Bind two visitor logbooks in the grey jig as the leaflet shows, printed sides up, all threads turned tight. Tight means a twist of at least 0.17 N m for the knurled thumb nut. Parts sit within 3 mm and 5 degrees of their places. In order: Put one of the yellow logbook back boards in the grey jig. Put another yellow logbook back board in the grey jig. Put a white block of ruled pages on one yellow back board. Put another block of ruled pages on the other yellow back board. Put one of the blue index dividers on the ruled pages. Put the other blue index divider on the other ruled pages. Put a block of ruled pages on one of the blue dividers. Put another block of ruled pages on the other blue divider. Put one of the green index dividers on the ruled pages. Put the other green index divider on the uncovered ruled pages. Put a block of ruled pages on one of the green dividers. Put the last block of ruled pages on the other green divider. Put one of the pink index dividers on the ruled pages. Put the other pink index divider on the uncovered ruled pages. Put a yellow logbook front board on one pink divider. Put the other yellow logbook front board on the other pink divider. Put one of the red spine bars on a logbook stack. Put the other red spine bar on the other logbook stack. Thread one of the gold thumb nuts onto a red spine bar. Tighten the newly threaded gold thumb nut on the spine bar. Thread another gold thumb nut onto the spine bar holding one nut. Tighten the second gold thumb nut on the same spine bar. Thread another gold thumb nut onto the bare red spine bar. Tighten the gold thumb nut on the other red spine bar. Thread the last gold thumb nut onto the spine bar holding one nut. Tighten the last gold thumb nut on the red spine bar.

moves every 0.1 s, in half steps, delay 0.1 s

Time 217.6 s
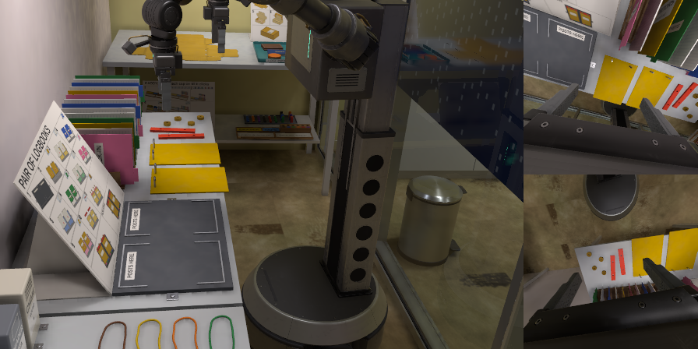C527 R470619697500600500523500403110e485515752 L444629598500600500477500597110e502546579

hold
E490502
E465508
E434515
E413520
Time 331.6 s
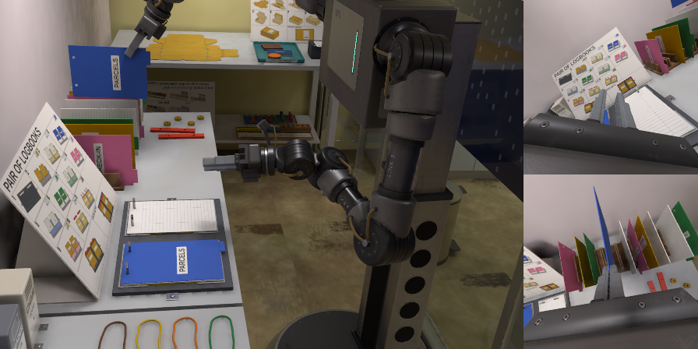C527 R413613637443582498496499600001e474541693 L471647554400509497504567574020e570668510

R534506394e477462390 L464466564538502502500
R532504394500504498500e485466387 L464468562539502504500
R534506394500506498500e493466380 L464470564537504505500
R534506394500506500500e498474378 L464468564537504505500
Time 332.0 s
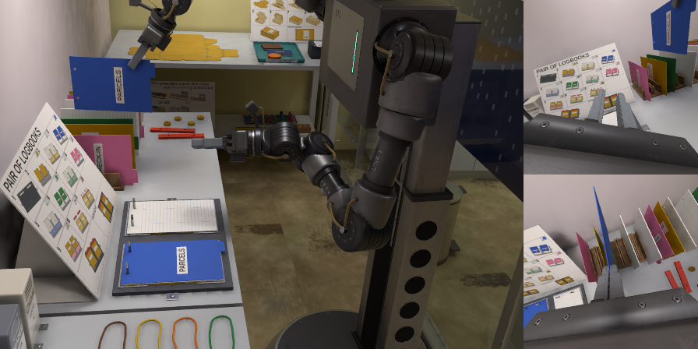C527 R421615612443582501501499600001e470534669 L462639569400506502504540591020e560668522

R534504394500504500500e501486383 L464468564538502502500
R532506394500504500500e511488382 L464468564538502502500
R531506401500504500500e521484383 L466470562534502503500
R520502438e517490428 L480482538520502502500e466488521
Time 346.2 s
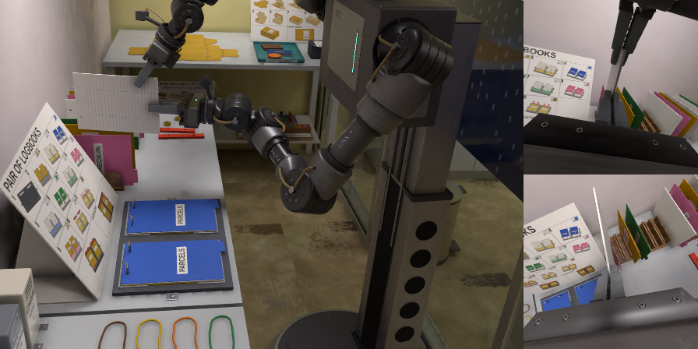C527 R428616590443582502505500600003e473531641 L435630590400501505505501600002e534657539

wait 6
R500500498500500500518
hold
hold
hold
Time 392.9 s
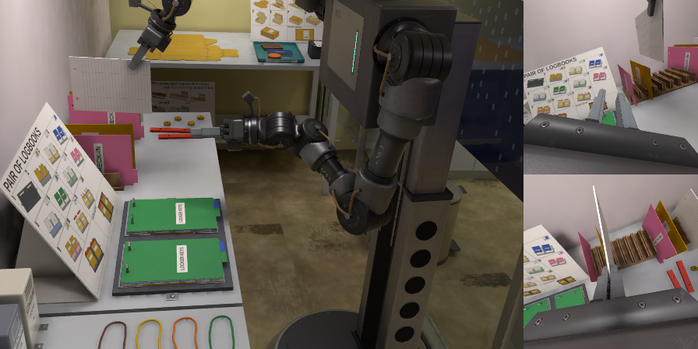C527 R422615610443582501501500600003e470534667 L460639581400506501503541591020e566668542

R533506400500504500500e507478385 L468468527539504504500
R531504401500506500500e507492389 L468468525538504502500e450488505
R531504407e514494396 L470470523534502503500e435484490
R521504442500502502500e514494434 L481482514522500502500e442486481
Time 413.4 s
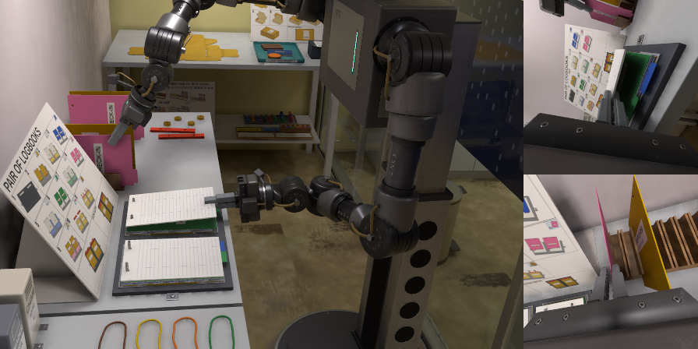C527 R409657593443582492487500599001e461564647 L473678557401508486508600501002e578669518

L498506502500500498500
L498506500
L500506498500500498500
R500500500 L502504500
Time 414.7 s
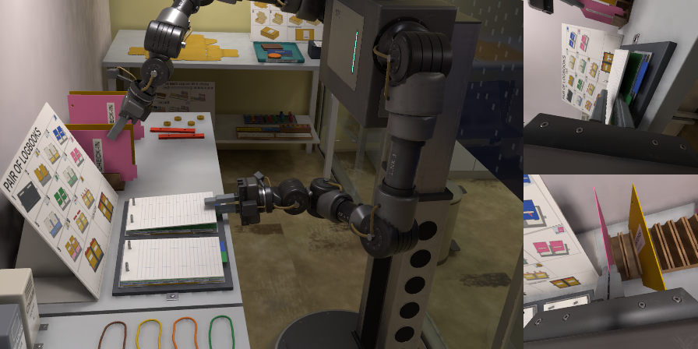C527 R409650593443582492487500599001e461559648 L475680557401510486510600501014e579669519

R502400500 L565480508
R502400500e517432506 L553460509
R500400500 L529436509502500500500e536502519
R500402500 L505420514506500499500
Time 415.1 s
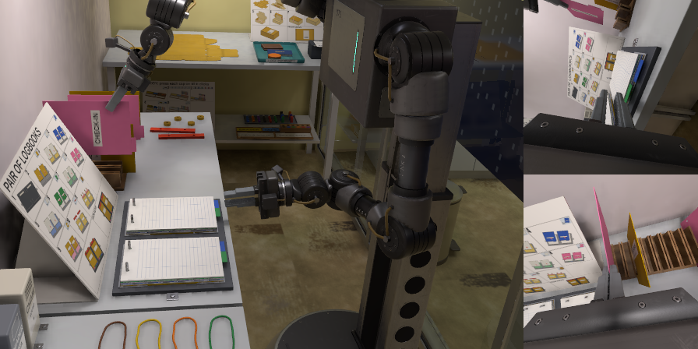C527 R409628593443582492487500599001e465545651 L486672559402510486510599501014e589669520

R504406500 L490430517518500502500
R514420499502502500500 L482454520531500505500
R538452494502510500500 L476466520537502505500
R561488488500518500500 L474470521539502504503
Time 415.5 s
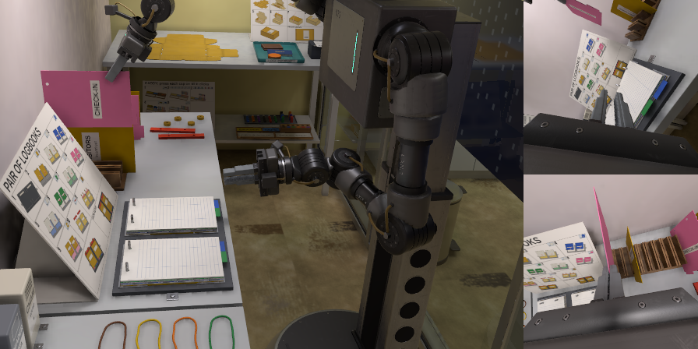C527 R413612593443582494490500599001e469535651 L483661563401511488508598520014e587670525

R579516484500524502500e514484452 L470470521539502504500
R583526486500524502500e522474436 L468470525539502504500
R556520493500516500500e520478452 L468470527539502504500
R522508498 L470470527536502503500
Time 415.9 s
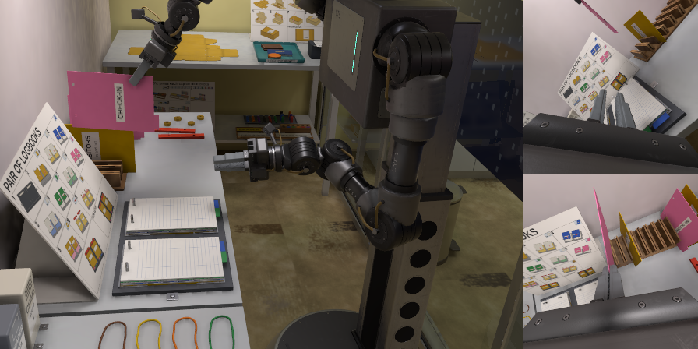C527 R428616590442582503505500600001e472531641 L476654568401510493506588547017e580670530

L468472525536502503500
L466470527539504504500
L468470527539504504500e463496516
L470470525536502503503e464496518
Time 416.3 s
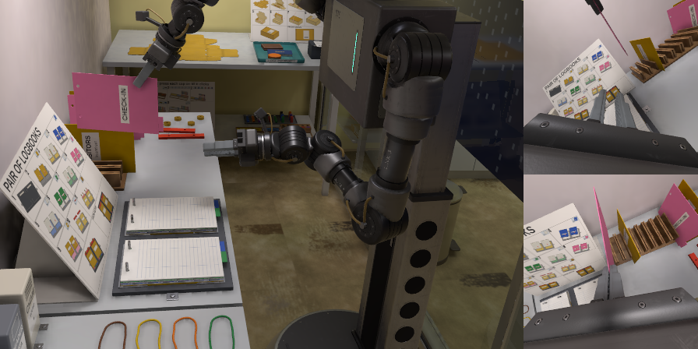C527 R428616590443582503505500600001e473530640 L468647575400509498505569572017e574670534

L470470523536502503500
L468468525539502504500
L468470527539502504500
L468470527536502503500
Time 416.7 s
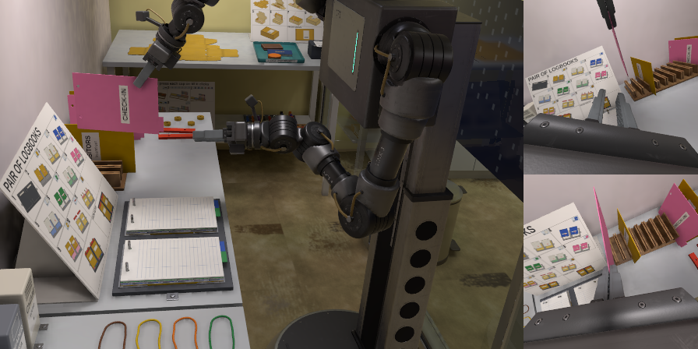C527 R428616590443582503505500600001e473530640 L463642579400507501504550587020e567669539

L468470523536502503500
L470470523537502505500
L470468525539502504500e461490512
L472470525534502503500e445488497
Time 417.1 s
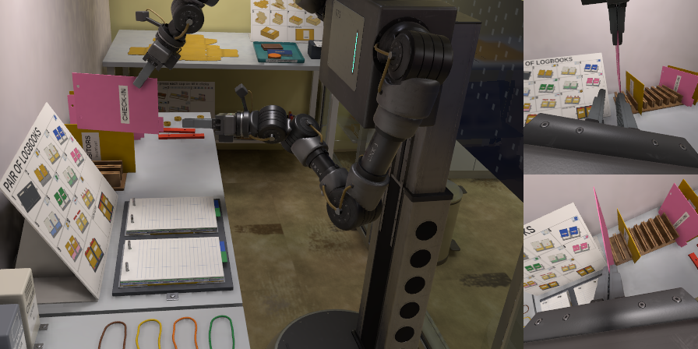C527 R428616590443582503505500600001e473530640 L455634585400503504504521598020e559667544

L481482516522502502500e446488483
Le457490474
L500498500502500500503e465492473
L491486507512502501500e467490491
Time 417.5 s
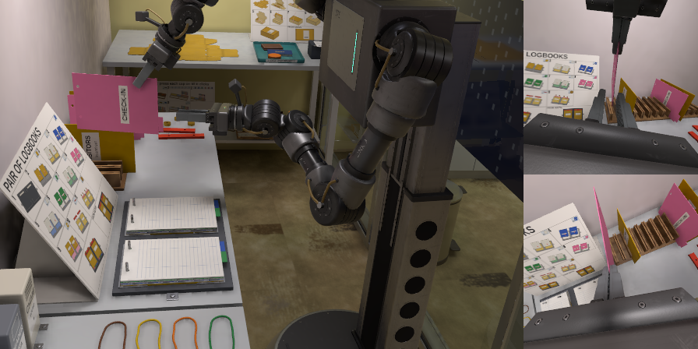C527 R428616590443582503505500600001e473530640 L453633587400502504505514599020e550664539

L476478518526502501500e462486504
L457482516522500502500e454480502
L445492509
L440500504
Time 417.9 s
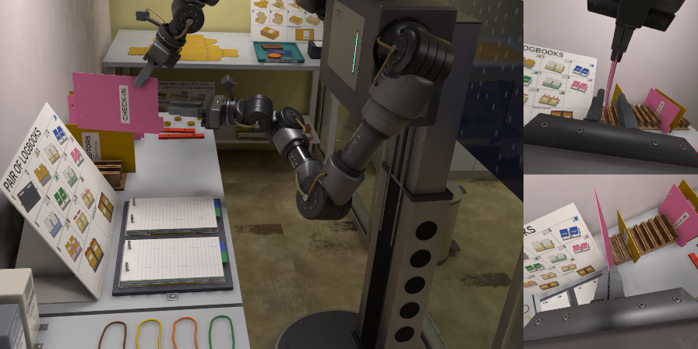C527 R428616590443582503505500600001e473530640 L443629590400500505505501600023e541661540

L446500501
L458500502500502500500
L472500503
L486500501
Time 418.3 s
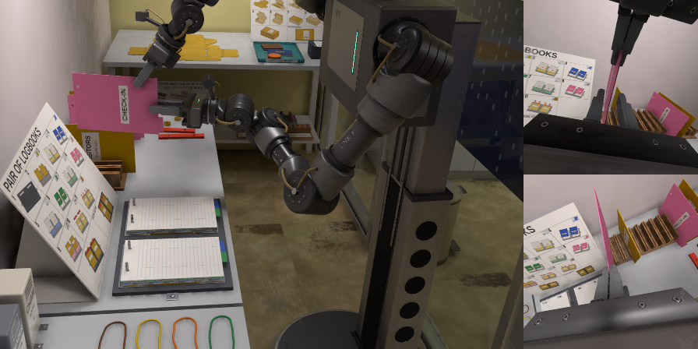C527 R428616590443582503505500600001e473530640 L435630590400500505505501600023e535658540

hold
hold
L502498500500500500477
hold
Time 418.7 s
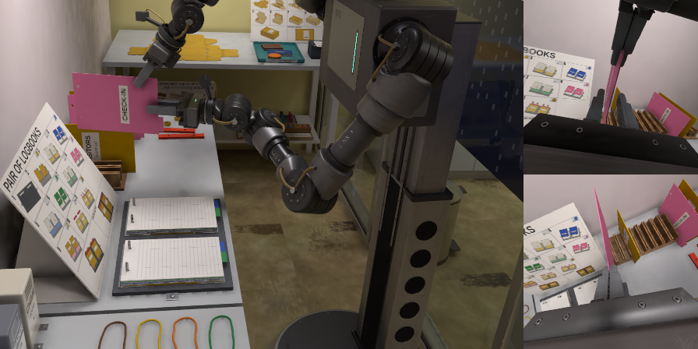C527 R428616590443582503505500600001e473530640 L435630590400500505505501600022e535657539

hold
hold
hold
hold
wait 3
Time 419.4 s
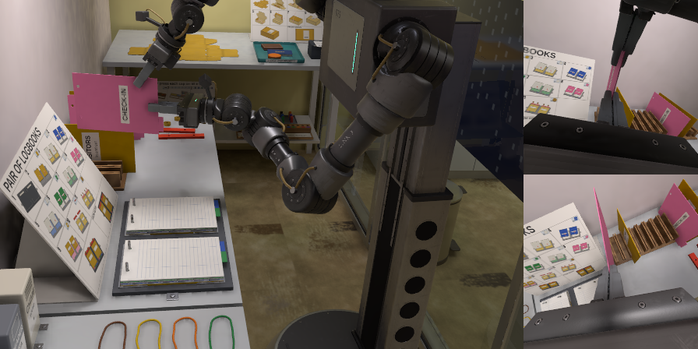C527 R428616590443582503505500600001e473530640 L435629590400500505505500600000e535657540

hold
R500500500500500500519
hold
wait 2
R506492499
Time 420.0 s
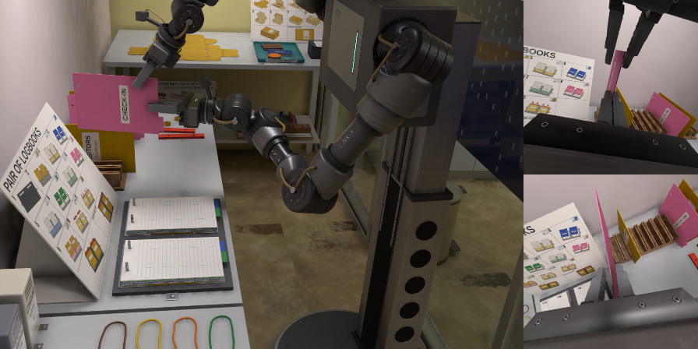C527 R428616590443582503505500600020e473530640 L435629590400500505505500600000e535657540

R518474498
R528460497e528456495 L507502491494500501500
R532456499e535446493 L520508474480498498500
R528464499 L530512459468498497500
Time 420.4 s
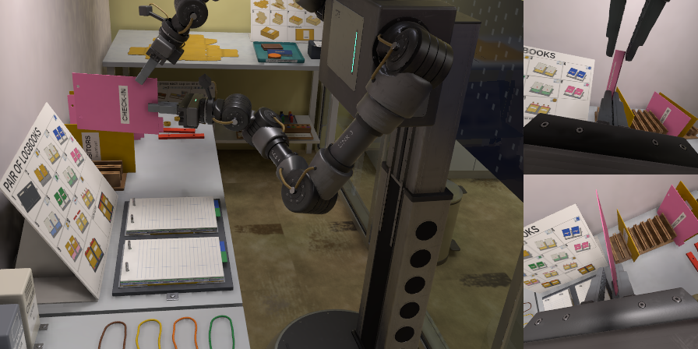C527 R432611590443582503505500600020e477523640 L436630589400501505505504600000e535658538

R516480498 L534514453464498497500
R496498517 L532516453464498497500e514510456
R475506557500496500500 L528514455464498497500
R467510592500494500500 L528514455464498497500
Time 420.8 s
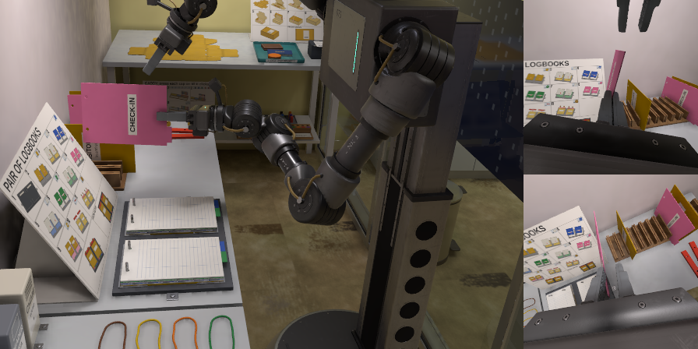C527 R434607592443582503505500600020e478521645 L443633579400504503504530595000e539660528

R466510608500494500500 L532514457464496497500
R468510606500494500500 L534514457464496497500
R468510602500492500500 L534514455464498497500
R467510598500492500500 L530514453466498497500e538514478
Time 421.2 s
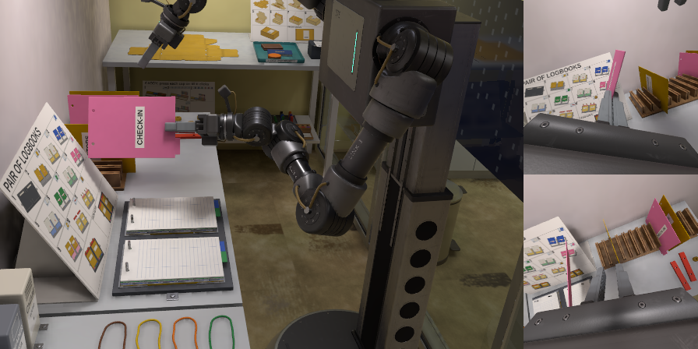C527 R426609617442582500499500600020e475525669 L451636568400507500504557582000e545662521

R465510600500494500500 L529516451465496495500e546516481
R466510602500494500500 L530516453464496497500e540510476
R468508604500494500500 L530518455464498497500e539508470
R467510600500494500500e524546602 L531524449466498497500e555512469
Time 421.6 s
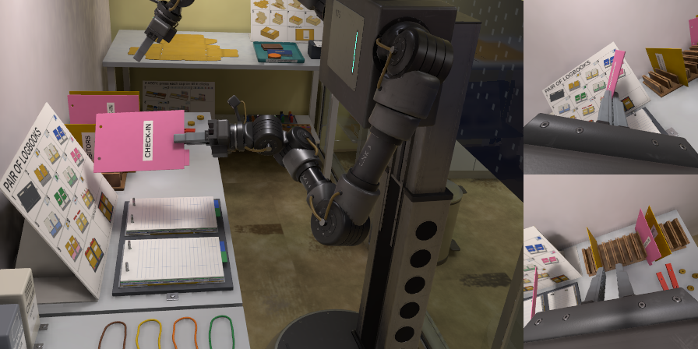C527 R419612635443582497495500600020e478531692 L456640559400509496504575567000e553665516

R467510600500494500500e526552600 L538534430466498497500e567508447
R469514593500492500500e527558590 L543544420466498497500e565496421
R472518585500492500500e525556576 L542548414466498499500e559486408
R475530577 L540552414468498499500e557478408
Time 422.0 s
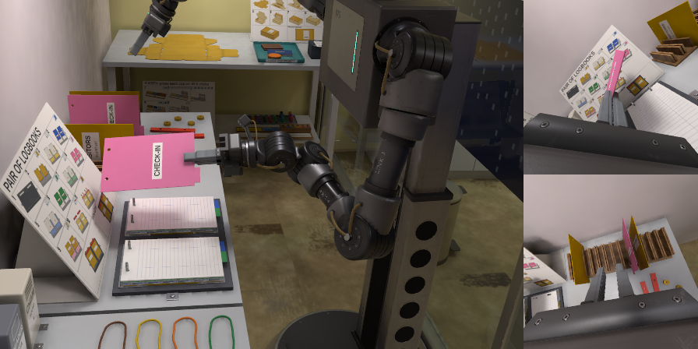C527 R412614656443582494489500599020e484542711 L464647544401510493506589545000e567665501

R478544562500496502500 L538554416468498497500e554472414
R484564548 L540554414468496497500e552468419
R491582529 L538552416468498497500
R495596515e489566511 L538552418466498497500
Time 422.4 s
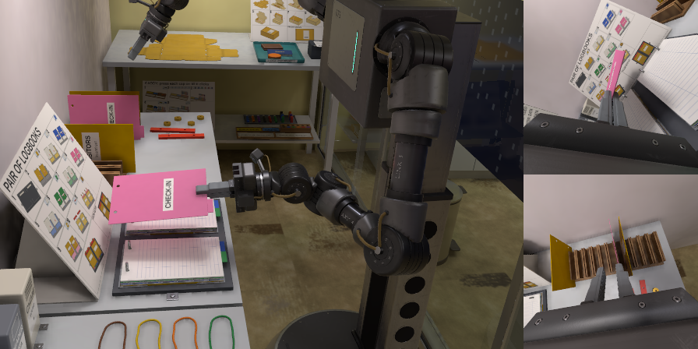C527 R408628669443582492487500599020e485552718 L474660524401510488507598520000e579658483

R498602504500500500500e484568504 L537552420466498497500
R502586500 L530550435474498497500
R502544500 L517542464486498499500
L507530487
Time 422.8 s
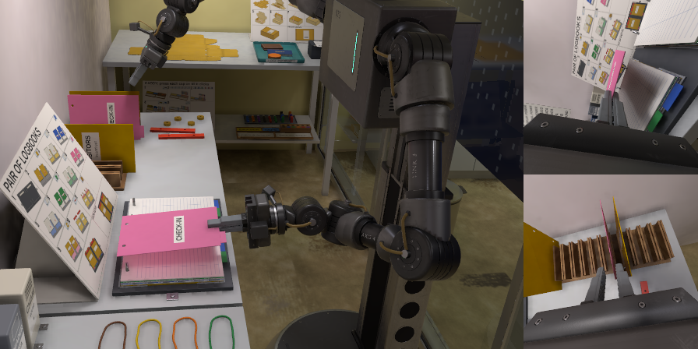C527 R408644669443582493487500599020e483563719 L480669511401509486509600501000e585652474

L502514498
hold
hold
hold
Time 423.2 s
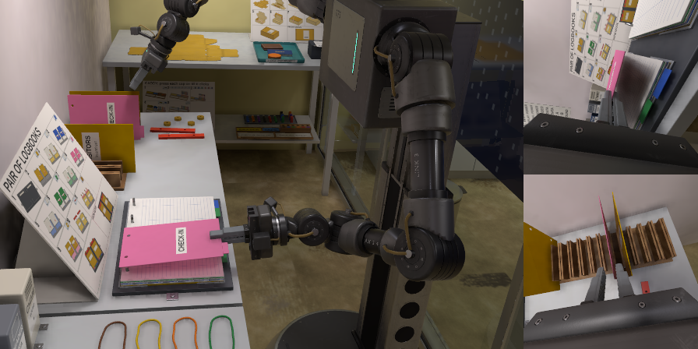C527 R408645669443582492487500599020e483563719 L480672511401508485508600501000e586652475

L500500500
R500500500
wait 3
R486520497 L500506500
R471540495 L500512500502500500500
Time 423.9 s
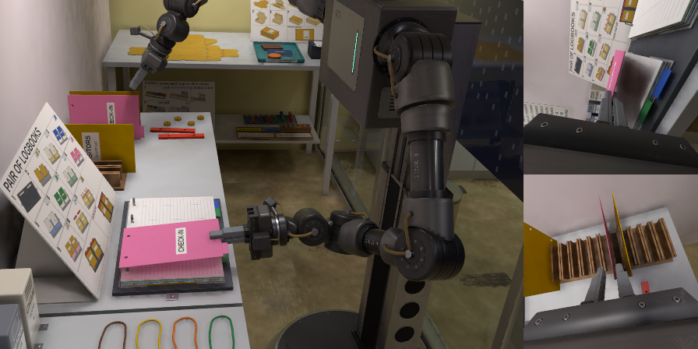C527 R407645669443582492487500599020e482564718 L480672511401508485508600501000e586653475

R467548493 L500514500
R469542495 L500510500
R478532498 L500508500
R486522499 L500506500
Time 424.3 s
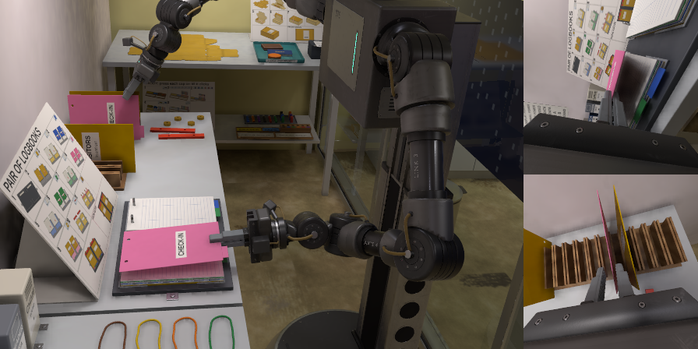C527 R400655668443582493487500599020e478569713 L480675511402509485509600502000e586653476

R492510499 L502506500
R498504498500500500480 L504508500
R500500500 L502512500
L500514498
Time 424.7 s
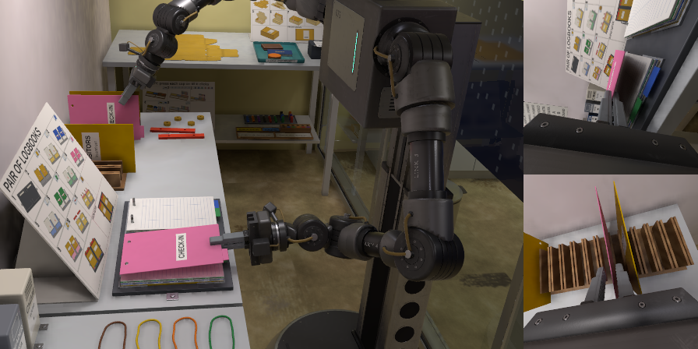C527 R399657668443582492487500599014e477570712 L480677511401509485509600502000e586653476

L500512500
L500506502
L498502502500500498500
L498502500
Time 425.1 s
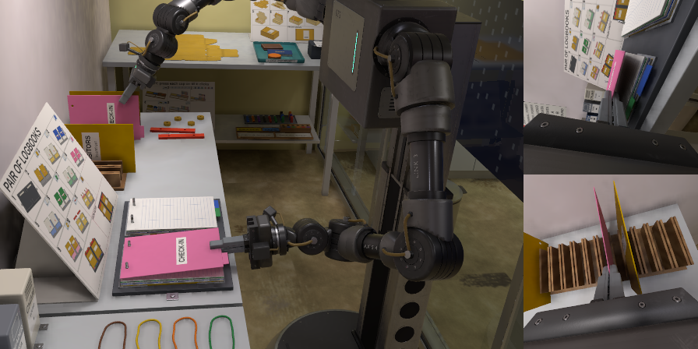C527 R399657668443582492487500599001e477570712 L480679511402509485509600501000e586654477

L500502498500500498500
L502502500
hold
hold
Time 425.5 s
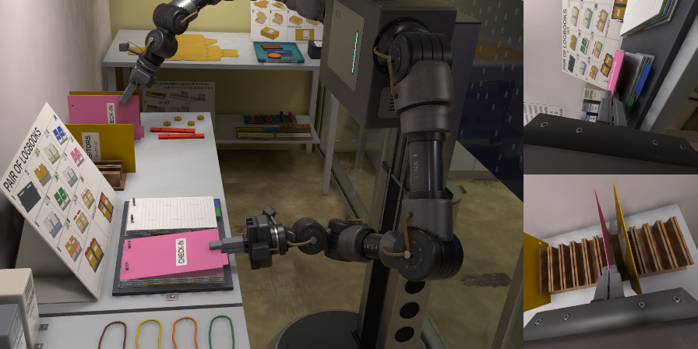C527 R399657668443582493487500599001e477570712 L480679511402510485510599501000e586654477

hold
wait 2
R500482500 L500500498500500500514
R500458500 L504500500
R500426500 L530500503
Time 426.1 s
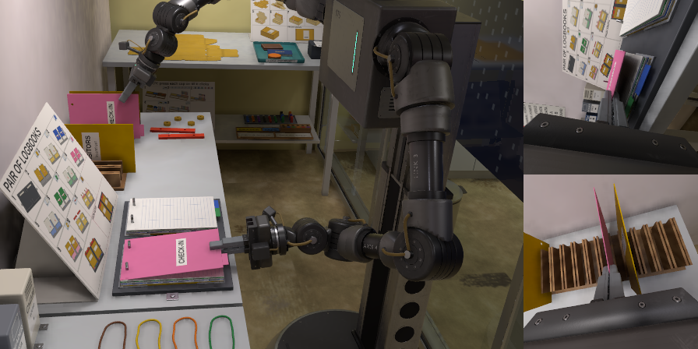C527 R399653668443582492487500599001e478568713 L480679511402510485510599501014e586654477

R500404498e511448505 L557496509
R502392498e512436501 L565480510
R502390500e514440501 L553460509
R500392500 L530438515502500500500
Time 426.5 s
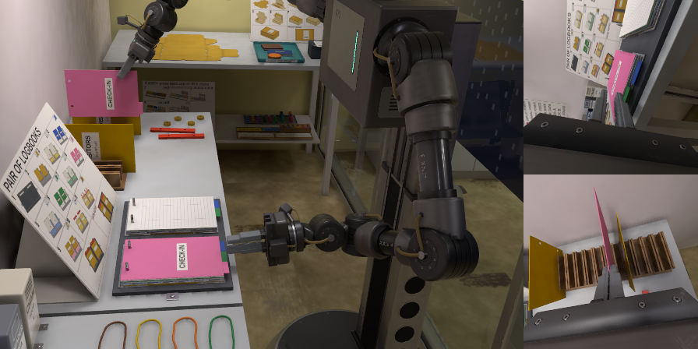C527 R399631668443582492486500599001e481556714 L492675512402510485510599501014e594652476

R498394498 L506422524506500499500e500498498
R503410486500502500500 L487432535518502502500
R511428469 L476452546531502505500
R522460440502504498500 L469466555537502505500
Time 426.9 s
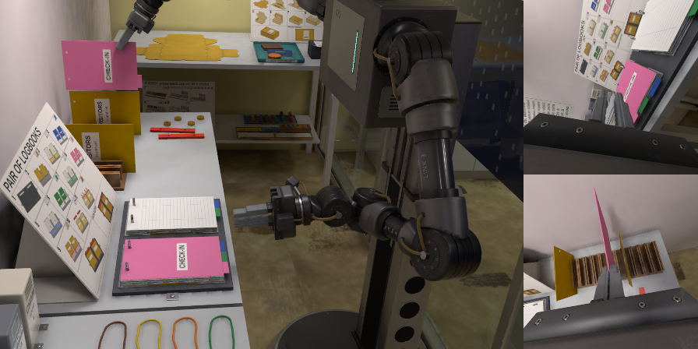C527 R400612665443582493487500599001e483546713 L491662520401511487509599514014e593654478

R530488415500506500500 L466470560539502504503
R533504400500508500500 L462470562539502504500
R536510398500508500500e467476425 L460472564539502504500e453532557
R537508400500506500500e468474419 L462472566539502504500e451528557
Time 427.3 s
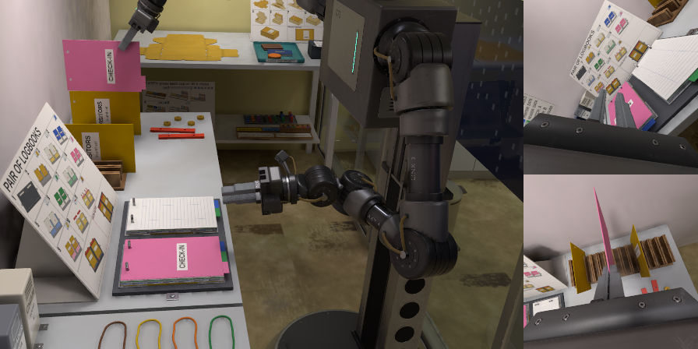C527 R407611645443582496493500600001e477541700 L483655533401511491507591541017e584661489

R537508402500506500500e470478414 L464470566536502503500
R539508400500506498500 L464470564536502503500
R539508400500506498500 L464470564539502504500
R536508398500506500500e484476391 L464472564539502504500
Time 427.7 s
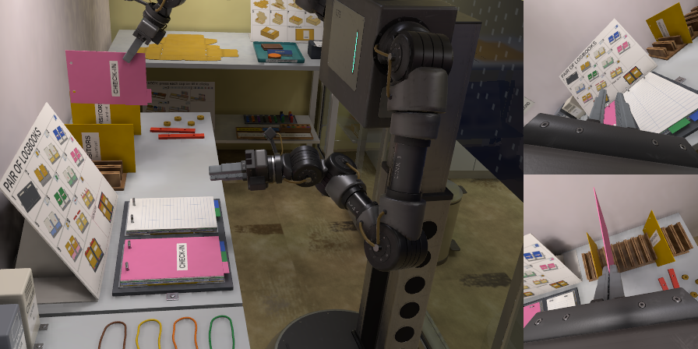C527 R416613621443582499498500600001e471538681 L474648548401510496505574567017e575666503

R536508396500506500500e495466382 L462470566539502504503
R539506400500506500500 L464470564536502503500
R539506400500508500500e503484385 L464470562536504503500
R539508400500508500500e511486380 L464470564537504505500
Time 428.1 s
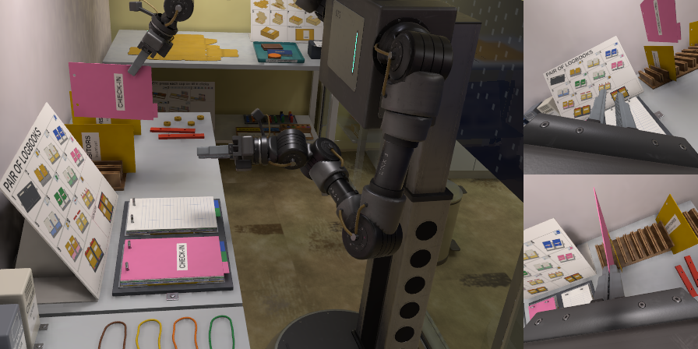C527 R423615603443582501502500600001e470532656 L467643560400508500504555583020e565668516

R535508406500506500500e523480383 L462470566539502504500
R522506440e521484426 L464470564539502504500
R510500479 L464468566539502504500
L464470566536502503500e457488554
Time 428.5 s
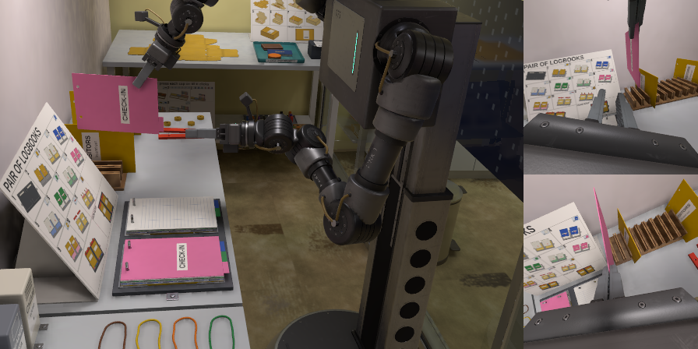C527 R429616589443582503505499600001e473529640 L459636573400504503504530595020e556667529

L464472566534502503500e458486548
L478482540522502502500e462486520
L493494511e465488491
L500498498e468488481
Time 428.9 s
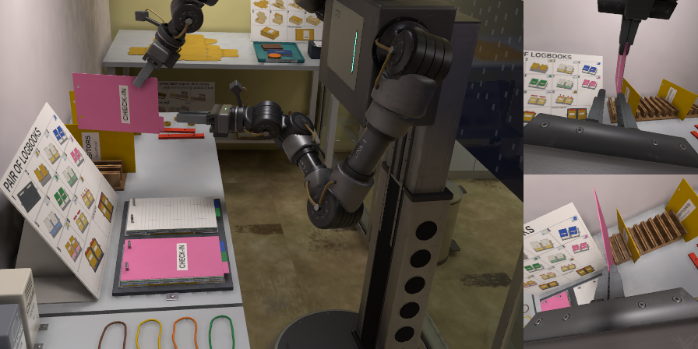C527 R428616590443582503505500600001e473529640 L454633583400502504505513599020e548664534

L488488519512502501500e477490510
L470478547526502503500e478488540
L454482543522500502500e469484535
L444492521510500501500
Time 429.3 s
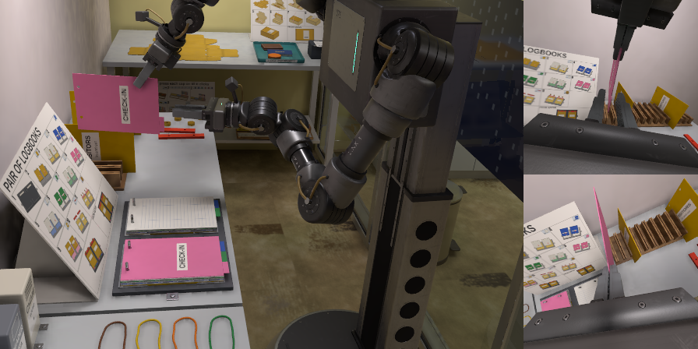C527 R429616590443582503505500600001e473529640 L448629589400500505505501600020e542661539

L442498504
L445502497
L458500498
L472500503
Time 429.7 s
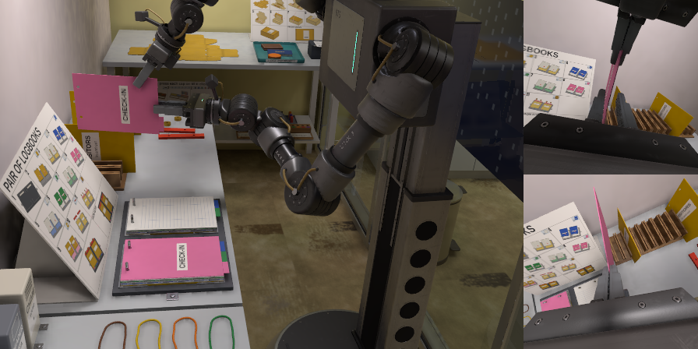C527 R428616589443582503505500600001e473529640 L437629589400500505505499600020e535658539

L486500503
hold
hold
L502500498500500500480
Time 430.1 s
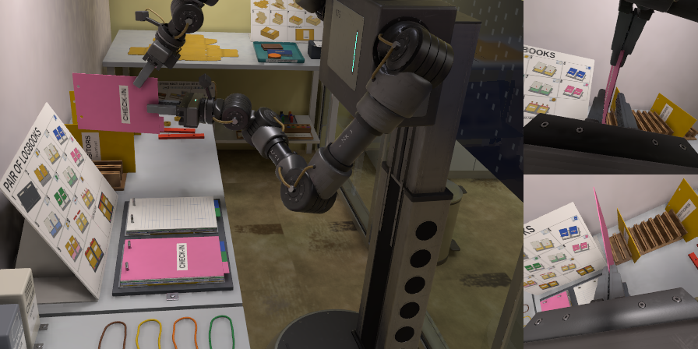C527 R428616590443582503505500600001e473529640 L435629590400500505505500600020e534657539

hold
hold
hold
hold
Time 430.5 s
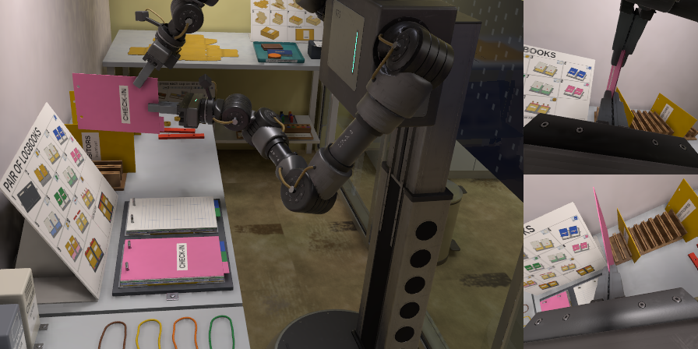C527 R428616590443582503505500600001e473529640 L435629590400500505505500600000e534657539

hold
hold
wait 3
R500500498500500500519
hold
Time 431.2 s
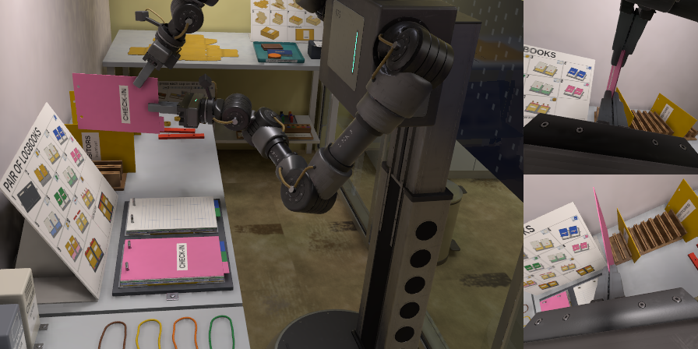C527 R428616590443582503505500600001e473529640 L435629590400500505505499600000e534657539

hold
hold
R506490501
R516474500
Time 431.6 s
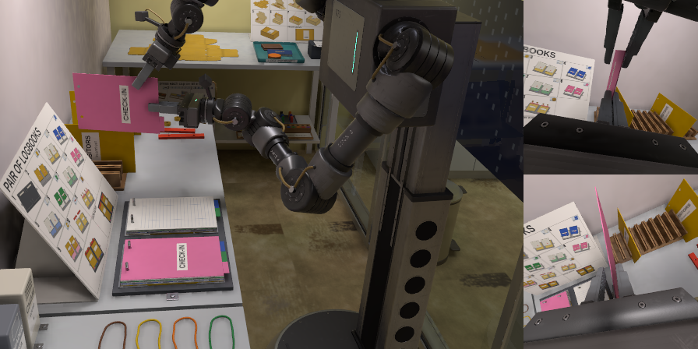C527 R428616590443582503505500600020e474529640 L435630590400500505505500600000e534657539

R526460500 L505502493492500499500
R532456499e524462500 L519506484478500498500
R528464497e526464496 L530512475468498497500
R516482498 L533516469464498497500
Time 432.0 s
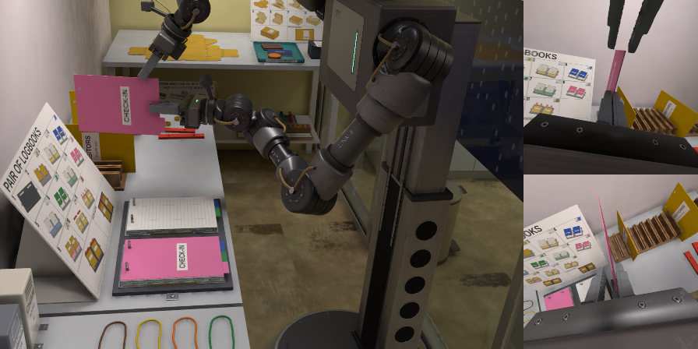C527 R434608590443582503505500600020e478522640 L437630588400502505505510599000e535658536

R491500513500498500500 L531516471462498498500e510508475
R462514542500492500500 L527516471461498496500
R444524564500486500500 L528516473461498496500
R441526574500484500500 L528516475462498498500e532516495
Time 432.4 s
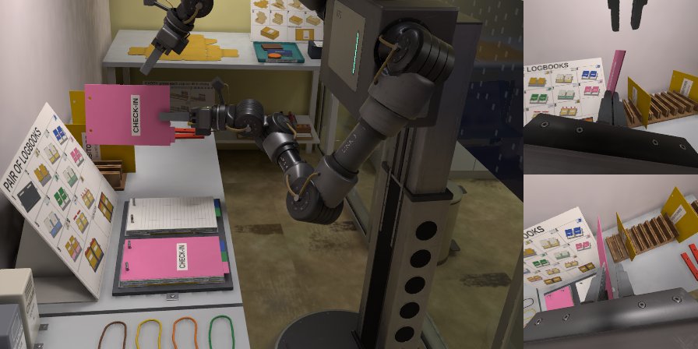C527 R430608594443582501501499600020e475524649 L444634581400506503505537593000e538660531

R446528569498484500500 L530516475462496498500e542520502
R455534557498484500500 L532516473462496498500e540516500
R464546544500486500500 L532518473462498498500e546518502
R469560533 L528520473464498497500e546518502
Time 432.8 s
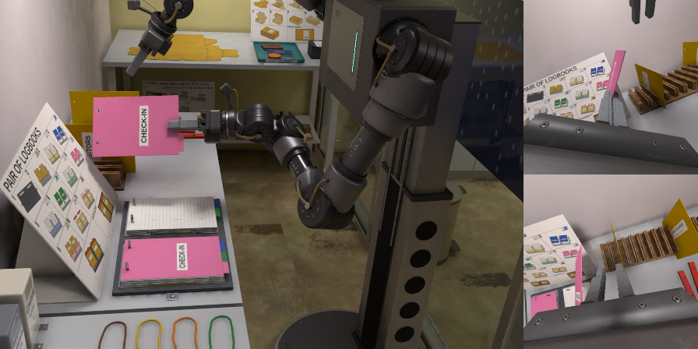C527 R419615608443582494489500599020e471531666 L451637576400508499504562578000e547664531

R478572524 L527524471464498497500e546516500
R489584513 L530526473462498498500e552516499
R496588504e472570503 L533534471462496498500e551514491
R500592500e471588509 L537542470462498498500
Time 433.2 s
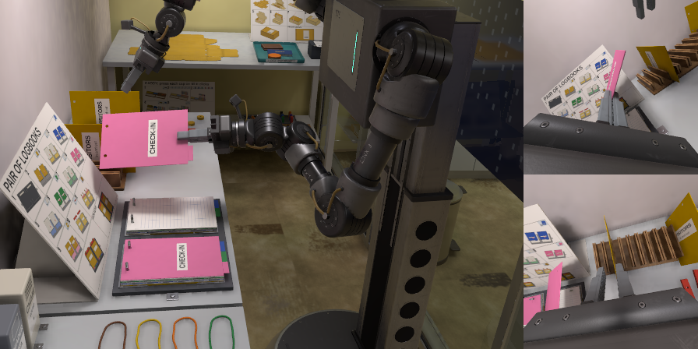C527 R415632612444582493487500599020e466543667 L457643570401510495505581558000e558667530

R502578502e479574508 L539550470462498498500
R500542500e490538503 L535556470464498497500
L536558472464498497500
L536558472464498497500
